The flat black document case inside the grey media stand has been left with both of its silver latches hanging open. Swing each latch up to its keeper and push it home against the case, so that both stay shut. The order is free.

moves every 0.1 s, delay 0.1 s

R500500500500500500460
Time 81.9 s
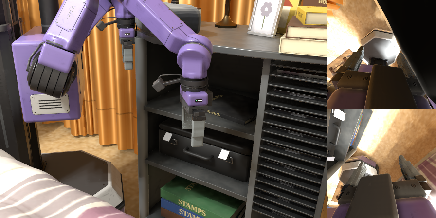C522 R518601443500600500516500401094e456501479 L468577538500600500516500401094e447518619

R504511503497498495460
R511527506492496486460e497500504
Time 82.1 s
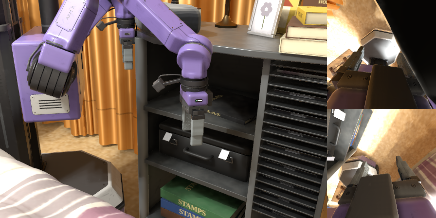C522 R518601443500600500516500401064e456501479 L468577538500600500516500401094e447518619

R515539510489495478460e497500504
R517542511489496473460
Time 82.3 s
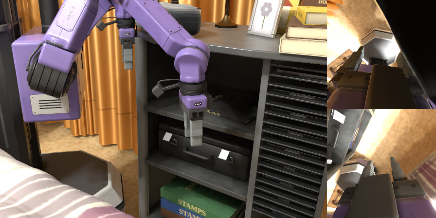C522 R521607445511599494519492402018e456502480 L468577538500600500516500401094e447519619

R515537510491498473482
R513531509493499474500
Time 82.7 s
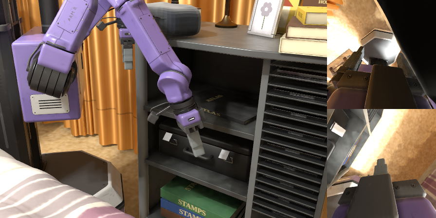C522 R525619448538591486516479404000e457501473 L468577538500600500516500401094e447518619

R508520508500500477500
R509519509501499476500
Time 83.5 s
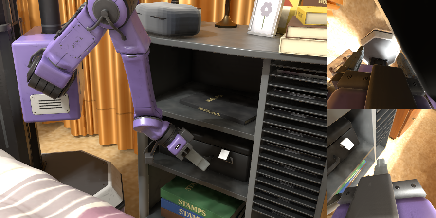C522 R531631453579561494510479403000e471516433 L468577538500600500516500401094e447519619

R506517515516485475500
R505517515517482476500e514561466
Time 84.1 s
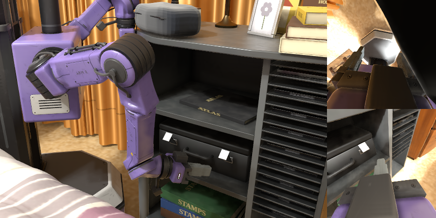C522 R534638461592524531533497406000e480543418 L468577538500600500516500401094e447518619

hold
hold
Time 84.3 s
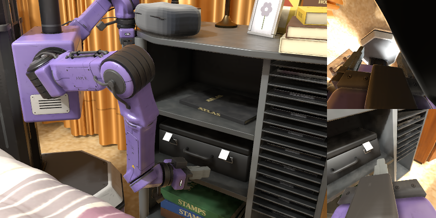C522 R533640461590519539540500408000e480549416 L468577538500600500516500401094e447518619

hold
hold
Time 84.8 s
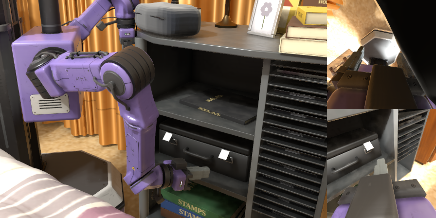C522 R534640462590518540541500409000e480550416 L468577538500600500516500401094e447518619

R534517538
R530504537500501500500
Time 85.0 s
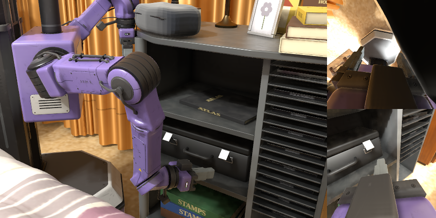C522 R540645468590517540540500408000e486556422 L468577538500600500516500401094e447518619

R525493533
R520484527
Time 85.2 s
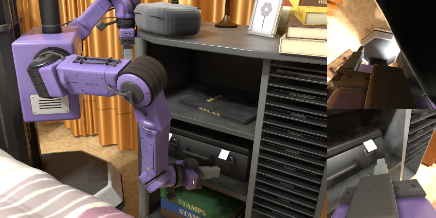C522 R545646474590517539540500408000e488556426 L468577538500600500516500401094e447518619

R516480523
R514480520
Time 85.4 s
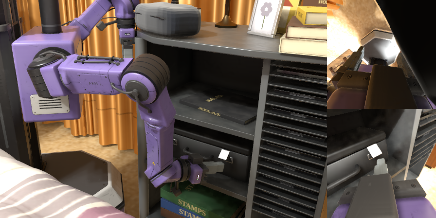C522 R548643479590517539540500408000e489554428 L468577538500600500516500401094e447518619

R512482517
R511486515
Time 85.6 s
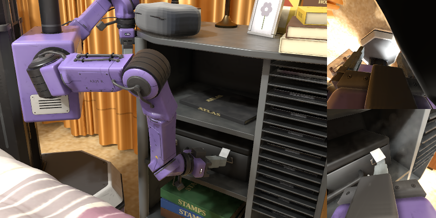C522 R551640481590518539540500408000e489552430 L468577538500600500516500401094e447518619

R509491512
R507495509
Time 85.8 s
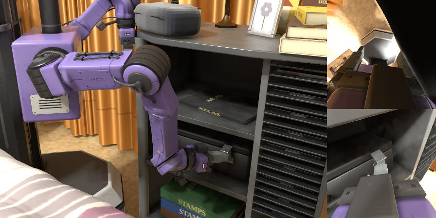C522 R552638484590518539540500408000e490551431 L468577538500600500516500401094e447518619

hold
R496499496
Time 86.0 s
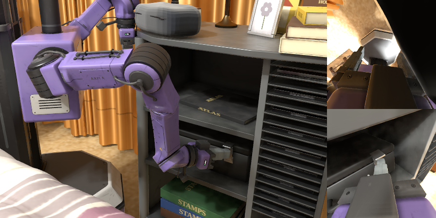C522 R553637485590518539540500408000e490551431 L468577538500600500516500401094e447518619

R487501487500499500500
R470503478500495500500
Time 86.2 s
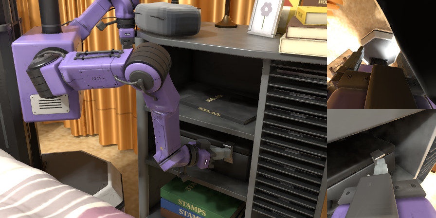C522 R553637485590518539540500408000e490551431 L468577538500600500516500401094e447518619

R454507476500490500500
R442509487500484500500e485501472
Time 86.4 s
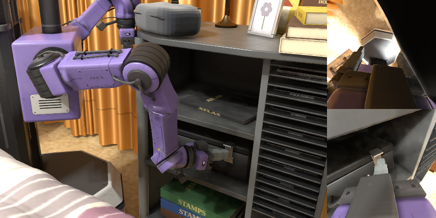C522 R548637481589518541542500409000e487550427 L468577538500600500516500401094e447518619

R437511501500479500500e488507478
R435511516500476500500
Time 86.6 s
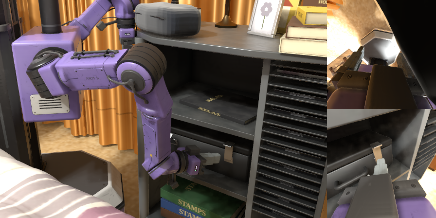C522 R541638479587518547547500412000e486550424 L468577538500600500516500401094e447518619

R434512526501475500500
R434511534501476500500
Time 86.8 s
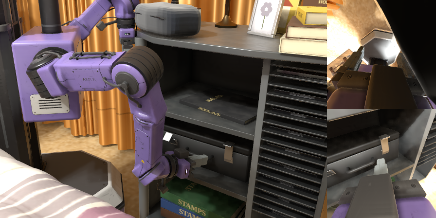C522 R531640480580518557558500418000e484551421 L468577538500600500516500401094e447518619

R434511540501478500500
R437510544500482500500
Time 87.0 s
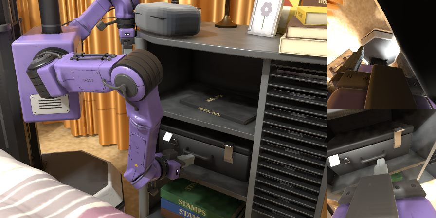C522 R521642485572518567568500427000e485553421 L468577538500600500516500401094e447518619

R441509544500486500500
R458506532
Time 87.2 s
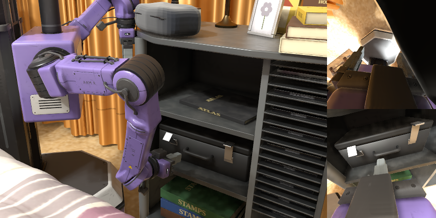C522 R511644492564518575576500435000e486556422 L468577538500600500516500401094e447518619

R476503518
hold
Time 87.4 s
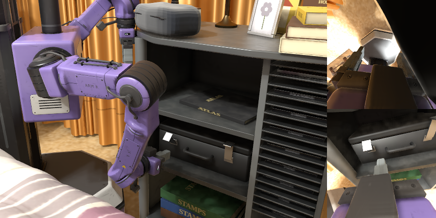C522 R501645499559518578580500440000e487560423 L468577538500600500516500401094e447518619

hold
hold
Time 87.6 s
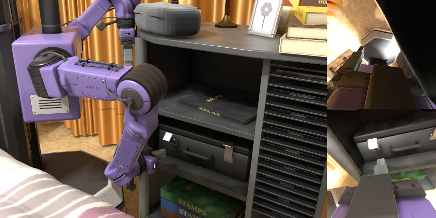C522 R500645500559518579580500440000e487561423 L468577538500600500516500401094e447518619

hold
R501503514500499500500
R503504527500498500500
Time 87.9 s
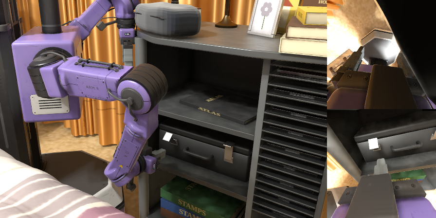C522 R500645500559518579580500440000e487561424 L468577538500600500516500401094e447518619

R508499534
R512491532
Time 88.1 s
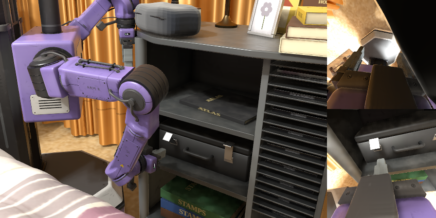C522 R500646504558518579581500441000e488562426 L468577538500600500516500401094e447518619

R515483527
R515480523
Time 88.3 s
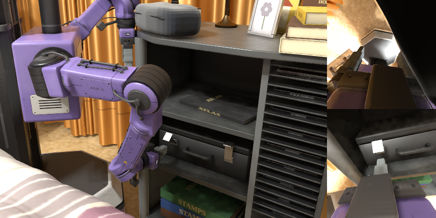C522 R502645509557518580581500442000e490562429 L468577538500600500516500401094e447518619

R513480519
R512482517
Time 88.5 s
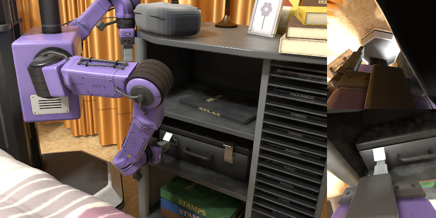C522 R505641514557518580581500442000e491558432 L468577538500600500516500401094e447518619

R510487514
R509491512
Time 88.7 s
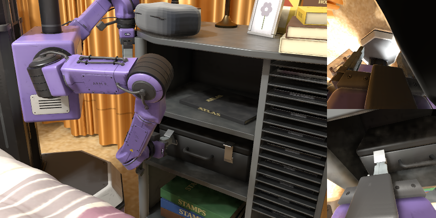C522 R507639516557518580581500442000e491557433 L468577538500600500516500401094e447518619

R506495509
hold
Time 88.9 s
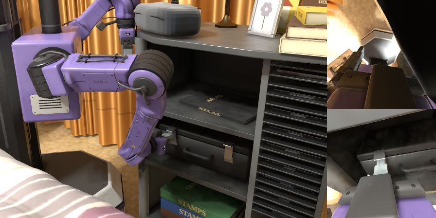C522 R508637518557518580581500442000e492555434 L468577538500600500516500401094e447518619

R497500496
R490500485500500500540
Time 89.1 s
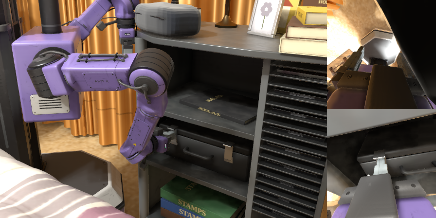C522 R509637519557518580581500442000e492555435 L468577538500600500516500401094e447518619

R480501471500500500540
R472500460500500499540
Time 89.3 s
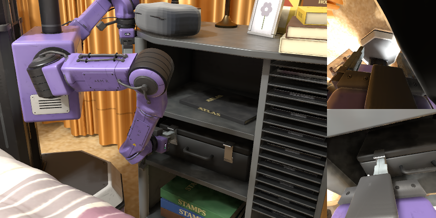C522 R507637517557518580581500442015e491554432 L468577538500600500516500401094e447518619

R467500453500500499540
R465500451501500500540
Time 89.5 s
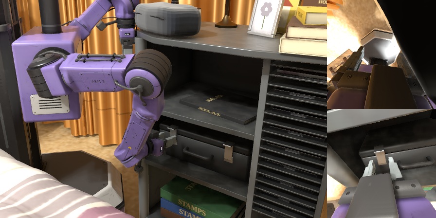C522 R504637512557518580581500442040e490554429 L468577538500600500516500401094e447518619

R465500453501500500524
R468500457
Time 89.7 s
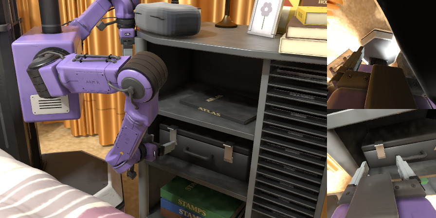C522 R498637504557518580581499442080e486554423 L468577538500600500516500401094e447519619

R474500465
R481500474
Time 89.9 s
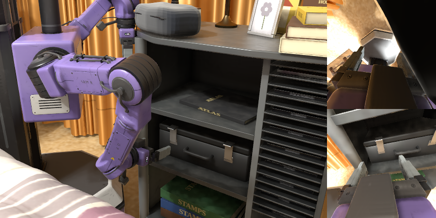C522 R493637497557518580581500442094e483554418 L468577538500600500516500401094e447519619

R489500484
hold
